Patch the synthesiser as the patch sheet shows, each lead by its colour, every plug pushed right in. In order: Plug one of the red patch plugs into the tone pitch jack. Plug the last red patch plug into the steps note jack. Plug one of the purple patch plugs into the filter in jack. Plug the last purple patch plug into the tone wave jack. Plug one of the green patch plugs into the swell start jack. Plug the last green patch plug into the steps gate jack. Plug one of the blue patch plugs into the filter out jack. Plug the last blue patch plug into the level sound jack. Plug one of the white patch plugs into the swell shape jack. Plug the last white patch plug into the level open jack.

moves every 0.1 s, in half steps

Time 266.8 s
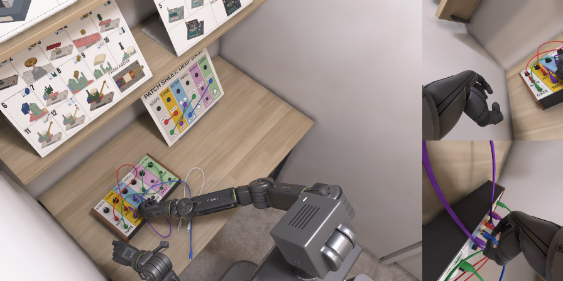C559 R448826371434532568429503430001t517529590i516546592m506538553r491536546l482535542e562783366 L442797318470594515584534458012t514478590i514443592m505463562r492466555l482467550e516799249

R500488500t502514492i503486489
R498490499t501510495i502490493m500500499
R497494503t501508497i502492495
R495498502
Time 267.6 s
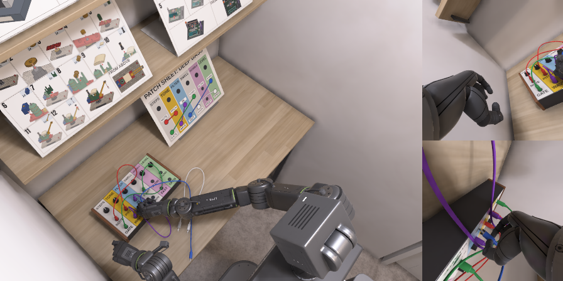C559 R447826371434532568429503430001t517528591i516547591m506538552r491536546l482535542e562783365 L442797318470594515584534458012t514478590i514443592m505463562r492466555l482467550e516799249

hold
Rt500510495i502491494m500500501
R503504499t501512494i503489493
Rt501514493i503487491
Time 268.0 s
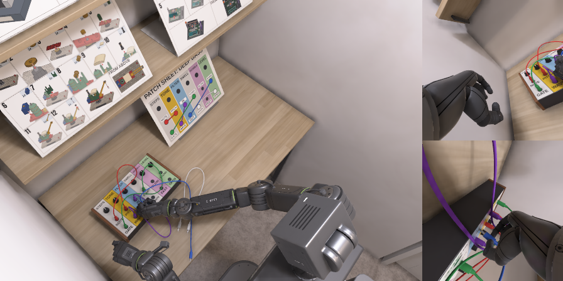C559 R447826371434532568429503430001t516528590i515547591m506538553r491536546l482535542e561783364 L442797318470594515584534458012t514478590i514443592m505463562r492466555l482467550e516799249

Rt502515492i504485490
Rt502517490i504484488
Rt503519488i505482486
hold
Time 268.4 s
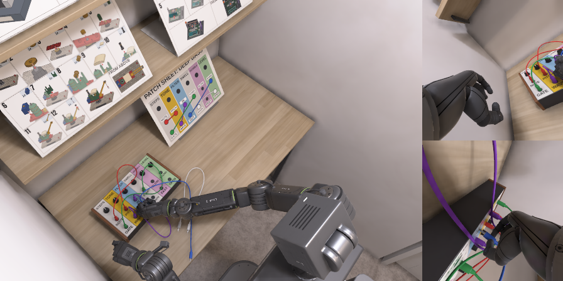C559 R447827371434532568429503430001t516529590i516547591m506538553r491536546l482535542e561783364 L442797318470594515584534458012t514478590i514443592m505463562r492466555l482467550e516799249

R504500500
R506494501t502518489
R508488501
R511482500
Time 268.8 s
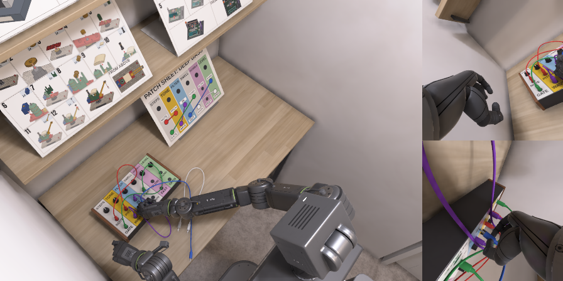C559 R447826371434532568429503429001t517529590i516547591m506538553r491536546l482535542e562783365 L442797318470594515584534458012t514478590i514443592m505463562r492466555l482467550e516799249

R511482500t501514493i503486490
Rt500509496i502490494m500500499
Rt500507497i502491495
hold
